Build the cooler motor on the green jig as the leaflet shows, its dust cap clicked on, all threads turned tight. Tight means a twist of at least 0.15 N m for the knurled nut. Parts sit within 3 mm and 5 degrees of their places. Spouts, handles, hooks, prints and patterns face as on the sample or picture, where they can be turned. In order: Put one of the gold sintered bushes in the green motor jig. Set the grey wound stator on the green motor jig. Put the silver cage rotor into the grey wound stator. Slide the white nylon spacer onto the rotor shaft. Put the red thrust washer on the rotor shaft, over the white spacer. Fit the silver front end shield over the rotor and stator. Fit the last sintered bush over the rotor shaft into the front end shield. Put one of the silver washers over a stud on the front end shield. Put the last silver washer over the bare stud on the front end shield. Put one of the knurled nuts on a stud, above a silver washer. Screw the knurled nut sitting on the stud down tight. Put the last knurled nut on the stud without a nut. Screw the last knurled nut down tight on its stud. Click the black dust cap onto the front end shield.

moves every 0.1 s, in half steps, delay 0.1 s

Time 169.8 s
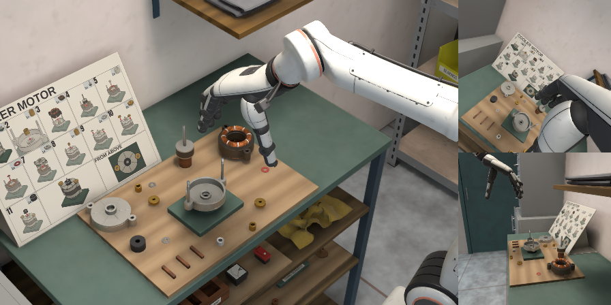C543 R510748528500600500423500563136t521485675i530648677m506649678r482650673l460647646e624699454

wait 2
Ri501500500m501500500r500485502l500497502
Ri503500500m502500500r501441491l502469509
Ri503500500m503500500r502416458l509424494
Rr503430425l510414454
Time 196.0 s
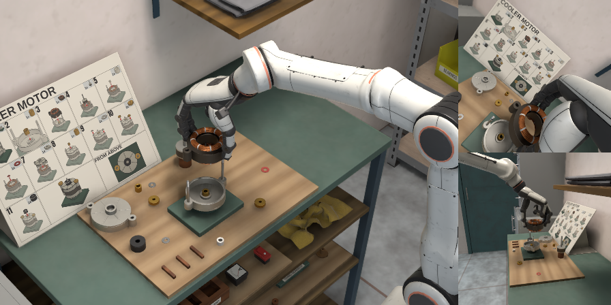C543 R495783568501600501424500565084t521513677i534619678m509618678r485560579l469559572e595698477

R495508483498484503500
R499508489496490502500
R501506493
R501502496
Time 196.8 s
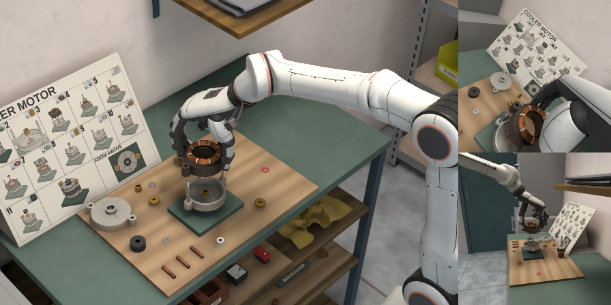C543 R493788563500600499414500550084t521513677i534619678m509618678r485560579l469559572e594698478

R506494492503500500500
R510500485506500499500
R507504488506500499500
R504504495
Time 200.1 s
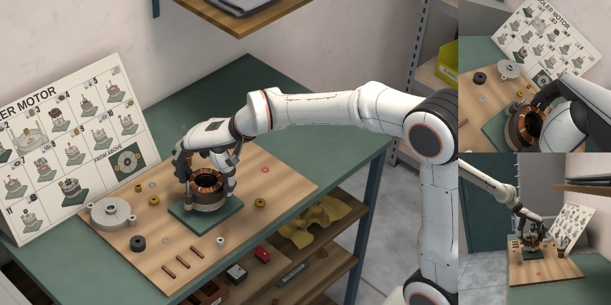C543 R494808561500600503414499550091t521509677i533622678m508621679r486561580l469559572e591699481

Ri500505500r500495507l501497508
Rm500502499r500497507l500499505
R504494498r500501505l500500504
R503484500r500501505l501500502
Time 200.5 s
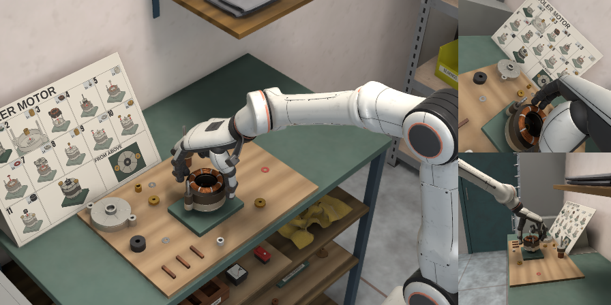C543 R494808561500600503414499550105t521503677i533629678m508629678r486557588l469556580e591699481

R503470500r500500503l501500502
R501456498l501500502
R501446498r500499502l500500502
R500446500
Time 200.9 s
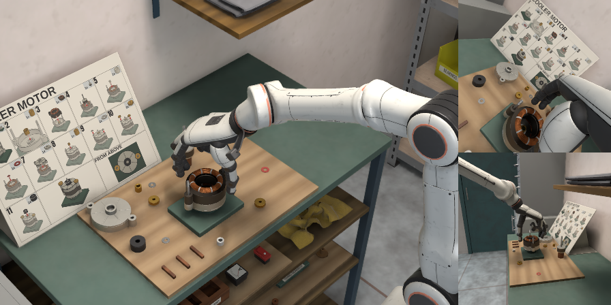C543 R494802561500600503414499550105t521503677i533629678m508630678r486558592l470556582e593698479

R502450501l500499501
R502462501l501499501
R503474500
R501482498
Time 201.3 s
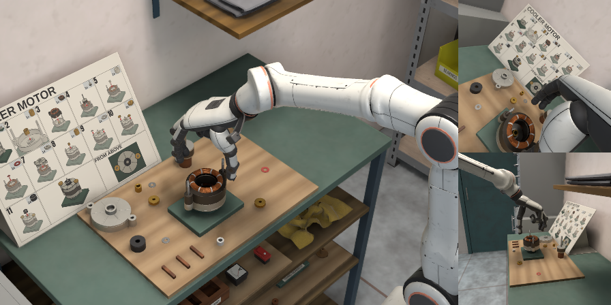C543 R494792561500600503414499550106t521503677i533629678m508630678r486557594l469556584e595698477

R500488500
hold
hold
hold
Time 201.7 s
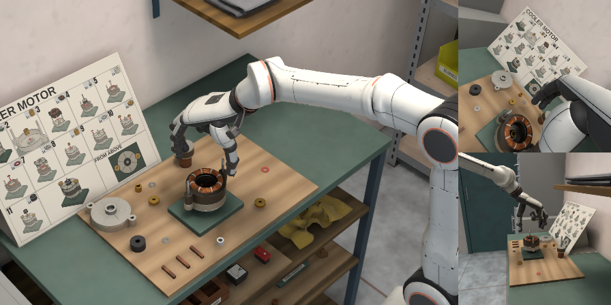C543 R494790561500600503414499550106t521503677i533629678m508630678r486557594l470555585e595698477

hold
Ri500502500m500499500
Rt500496500i497506500m499483498
Rt501489500i493513500m498454477
Rt500484499i491515499m500438444
Rt500487498i491511497m501455436
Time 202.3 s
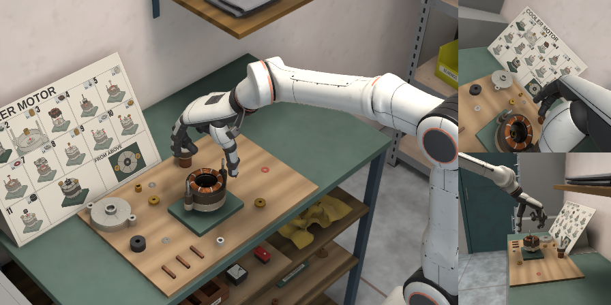C543 R494790561500600503414499550101t521495677i528641679m507594664r486557594l470555585e595698477

Rm502481456
hold
Rm501499494
hold
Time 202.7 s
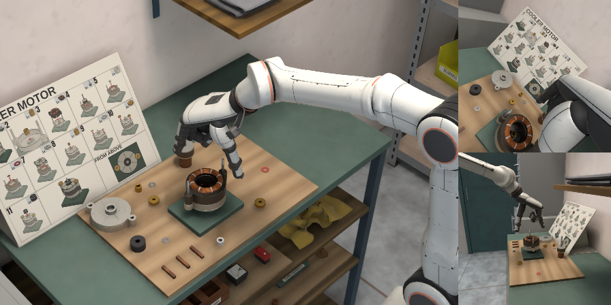C543 R494790561500600503414499550096t521485675i521642678m508562608r486557594l470555585e595698477

Rt501507502i500501500
R502488501t501513502i500495500
R500476503500502500500t500516501i500491500
R495466519502506501500t500511500i500490500
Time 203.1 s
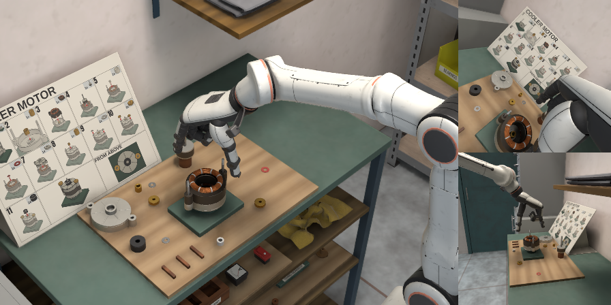C543 R494788561500600503414499551084t522495677i521638679m509562605r486557594l470555585e596698476

R489464540502512501500t500509499i500490499
R482476562502518504500t500511500i500490500
R475488580503522505500t500512500i500490500
R475502587503524505500t500512500i500488500
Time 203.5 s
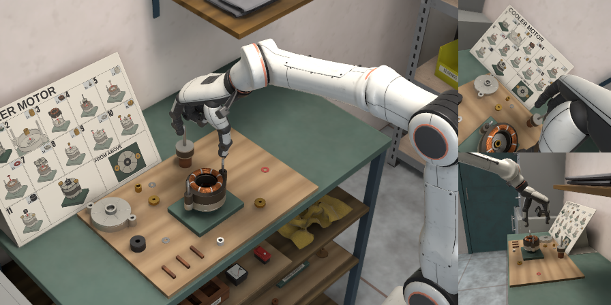C543 R490783571499600503420497559063t522509677i522625678m509562605r486557594l470555585e593698480

R475510587503526505500t500510500i500489500
R474520584505526507500t500510500i500489500
R474524581505524507500t500509500i500488500
R479528568506520505500t500509500i500488500
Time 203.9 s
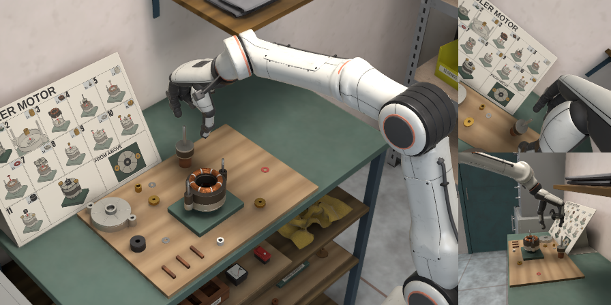C543 R484786590496600505432494573042t522522677i522610678m509562605r486557594l470555585e583703490

R484528556506518505500t500509500i500487500
R490524535505512504500t500510500i500487500
R495518519503506502500t499510500i500487500
R499512507t500511500i500493500
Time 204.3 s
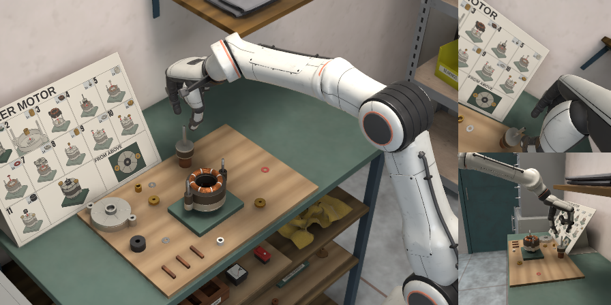C543 R480792601494600507441491580023t522534677i522594679m509562605r486557594l470555585e577708498

R502506501t500507500
R503502500t501505499i501492498m499500499r500500499l500500499
Rt500501500i500498500m499500500r500501500l500501500
Rt500501500i500498500l500500501
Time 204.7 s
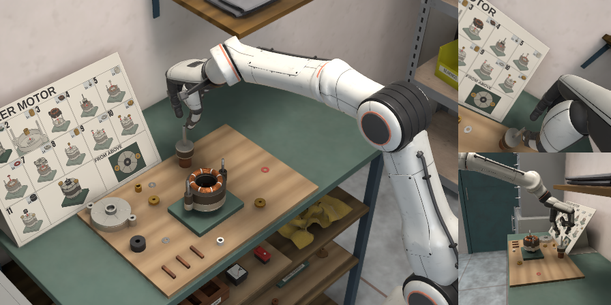C543 R480793602494600508442490581009t522543676i522585678m509562605r486557594l470555584e576708499

Rt500509498i501492498m500500498r500500498l500500499
R501500498t500502500i500501500m500500501r500499500l500499500
R501510496t499501500
R499524494r500500501l501500501
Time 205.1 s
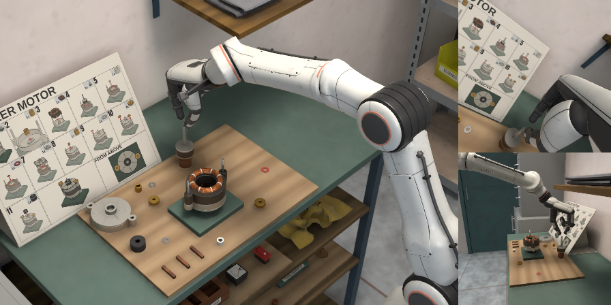C543 R480794602494600508442490581004t522547676i523583677m509562605r486557593l469555584e576708499

R501532496
R501532496
R502524497
R501516498
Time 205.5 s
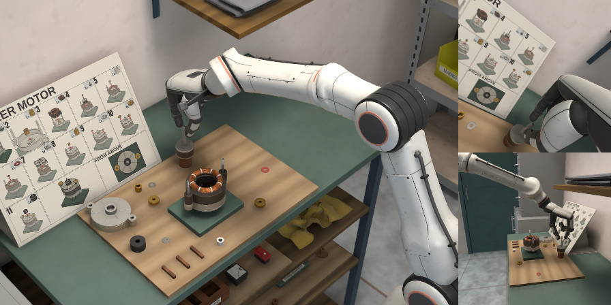C543 R480800601494600508442490581006t521546676i522586678m509562606r486557594l470555585e575709499

R501508498
R501504498
hold
hold
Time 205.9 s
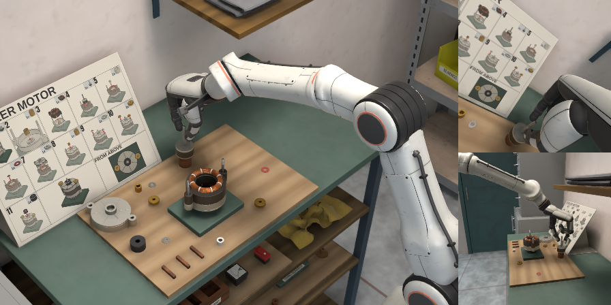C543 R480803601494600508442490581006t521546676i522586678m509562606r486557594l470555585e575709500

R503498500
hold
Rt500501500i500498500
Rt500504500i500496500
Ri500495500
Rt500504500i500495500
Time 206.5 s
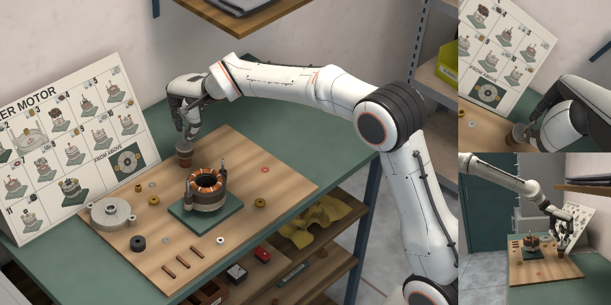C543 R480803601494600508442490581004t521547676i523584678m509562606r486557594l470555585e575709500

Rt500503500i500495500
Rt500503500i501495500
Rt500499500i501495500
Rt500502499i500497499
